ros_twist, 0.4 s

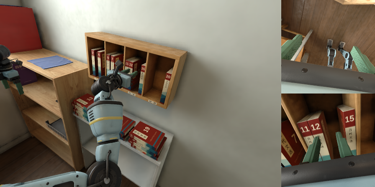R 721 -381 417, 99 -15 0, -15 -99 0, 36. L 505 249 222, 0 0 -100, 0 -100 0, 110. Base. Camera 128 -628 685, 82 25 -52, 36 -93 12

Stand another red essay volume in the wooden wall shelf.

right_twist: {linear: {x: -0.142, y: -0.018, z: -0.174}, angular: {x: -0.64, y: 0.10, z: 0.00}}
right_gripper: {position: 0.036}
left_twist: {linear: {x: 0.000, y: 0.000, z: 0.000}, angular: {x: 0.00, y: 0.00, z: 0.00}}
left_gripper: {position: 0.110}
cmd_vel: {linear: {x: 0.000, y: 0.000}, angular: {z: 0.000}}
